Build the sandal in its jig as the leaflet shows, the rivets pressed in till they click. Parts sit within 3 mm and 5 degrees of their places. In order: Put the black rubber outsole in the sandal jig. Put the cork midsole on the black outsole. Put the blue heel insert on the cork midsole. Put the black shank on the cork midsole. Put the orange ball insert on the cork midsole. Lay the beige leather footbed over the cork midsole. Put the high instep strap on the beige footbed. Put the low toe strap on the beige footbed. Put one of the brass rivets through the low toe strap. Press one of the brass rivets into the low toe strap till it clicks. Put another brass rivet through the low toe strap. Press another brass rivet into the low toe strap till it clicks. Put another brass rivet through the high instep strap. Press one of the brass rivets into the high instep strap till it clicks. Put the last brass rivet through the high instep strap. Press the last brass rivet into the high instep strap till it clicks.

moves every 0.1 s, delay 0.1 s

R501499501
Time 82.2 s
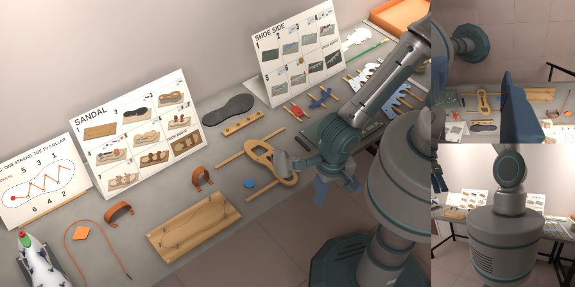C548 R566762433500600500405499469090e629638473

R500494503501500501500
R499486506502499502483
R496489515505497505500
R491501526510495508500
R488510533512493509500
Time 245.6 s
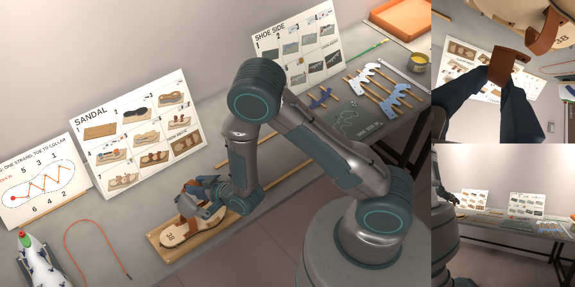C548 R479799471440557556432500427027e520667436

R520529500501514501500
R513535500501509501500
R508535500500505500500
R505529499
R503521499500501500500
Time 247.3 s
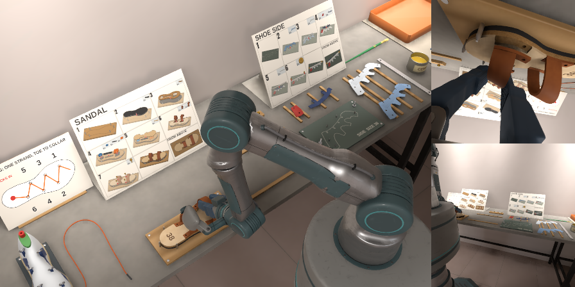C548 R486821472449560561420493440027e506689435

R501505499
R503504499
R504501499
R503499499502500500500
R502500499504500499500
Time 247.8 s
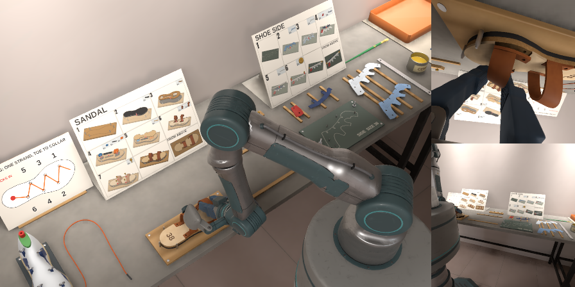C548 R487824472449562560420492441027e506690437

R500500498506500498500
R500501498505500498500
R500501499504500499500
R500500499
R499499499502500500500
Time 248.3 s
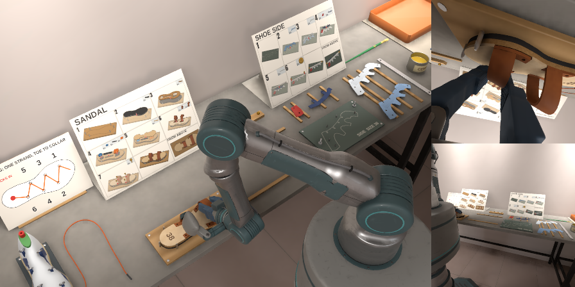C548 R487825472451558565420499440027e504694433

R499500499502500500500
hold
R501499500
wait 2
R501499500501500500510
R501499499501500500508
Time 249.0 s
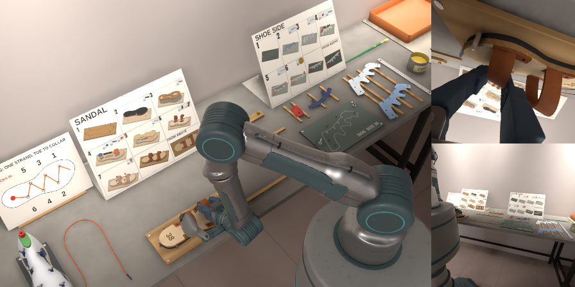C548 R486825472451557566420500440026e503695432

hold
hold
hold
hold
R501486499
R501473501
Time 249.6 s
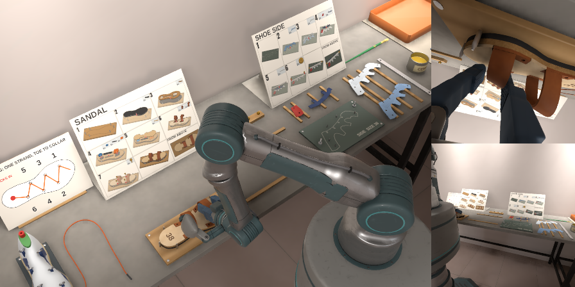C548 R486825472451556566420501440035e503695432

R503462510
R506461523500501501482
R509475538500501502500
R512493549500500503500
R513504555500500504500
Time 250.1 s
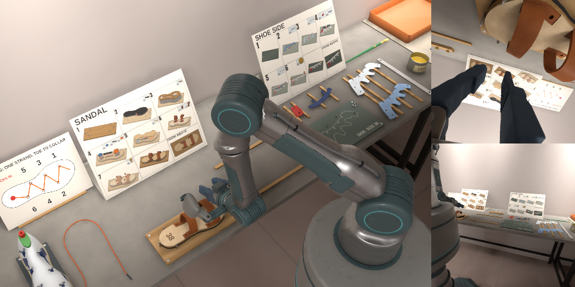C548 R488809481451556567419500441025e513679440

R513507554501500504500
R513507553501500504500
R514507553501500503500
R514508553501500503500
R513509553500500504500
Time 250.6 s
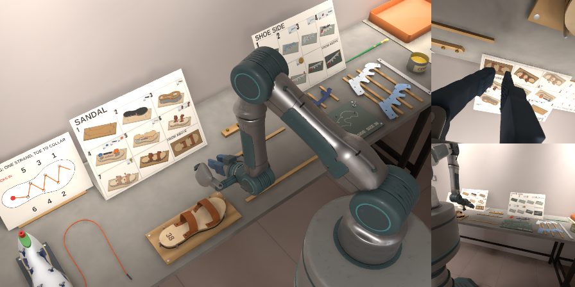C548 R495813511447552567420495440017e526685470

R514510553500500503500
R514509554501500503500
R513510553501500503500
R513510552500500503500
R513510550500501503500
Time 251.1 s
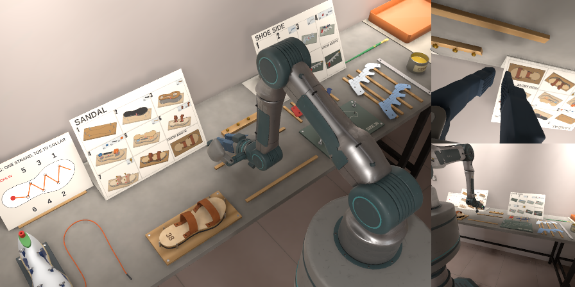C548 R502819541444548568420492440017e543694490

R512510547500501503500
R509507536500500503500
R506504523
R503501510
hold
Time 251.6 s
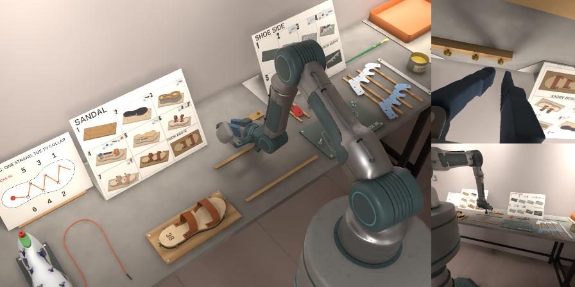C548 R507824563442545568421488440017e554702500

hold
hold
hold
hold
hold
R497504504501500500500
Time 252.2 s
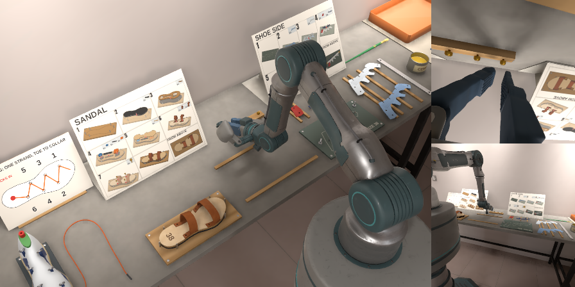C548 R507825564442545568421488440017e554703500

R494510507
R495513505501501501500
R499511502
R502506500500500500500
hold
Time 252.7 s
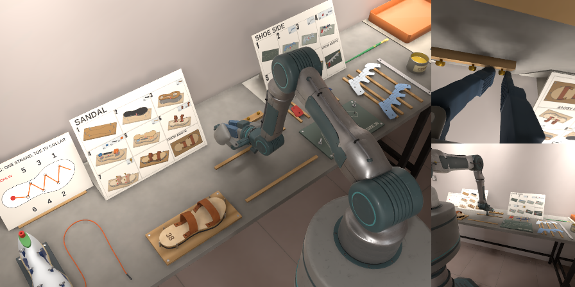C548 R505830566442544569420488441017e553709501

R502499500
hold
R502499500500500500490
hold
hold
R501499500
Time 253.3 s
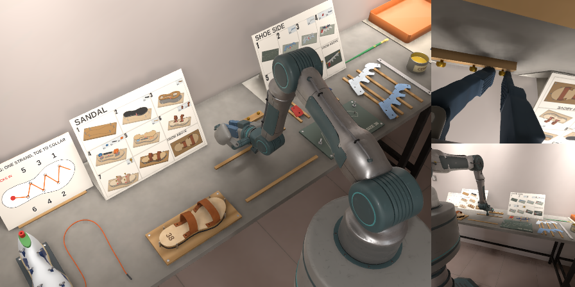C548 R505830567442544568420488441017e553709502

hold
hold
R501496500500500500496
R501491500
R502489499499500501500
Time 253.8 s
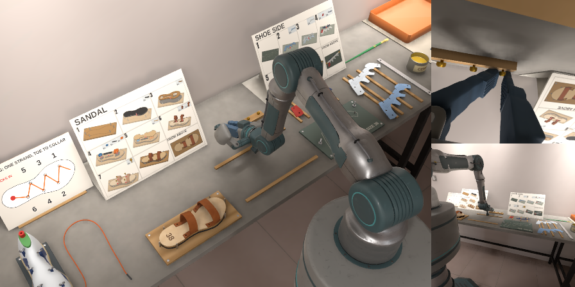C548 R505830567442544568420488441010e553709502

R503493499497500504500
R503497499495500507500
R504499499493500510500
R504499499494500509500
R503499499495500507500
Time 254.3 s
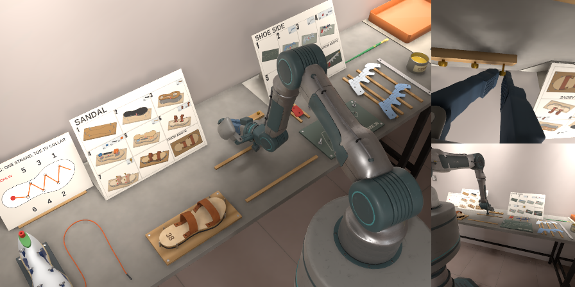C548 R506827567438543565422476442010e556707503

R502499499497500504510
R502499498499500501506
hold
hold
R500497500
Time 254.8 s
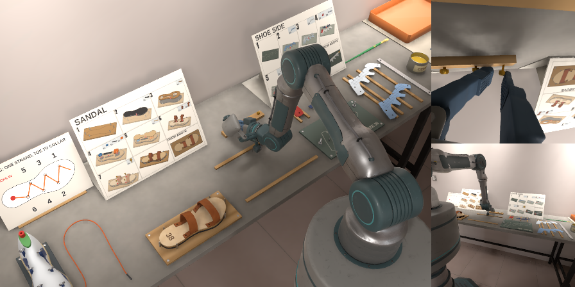C548 R507828567435542563424468443018e559708504

R500496499
R502493499
R505487501502500498500
R513487505504500494500
R521494509507500490500
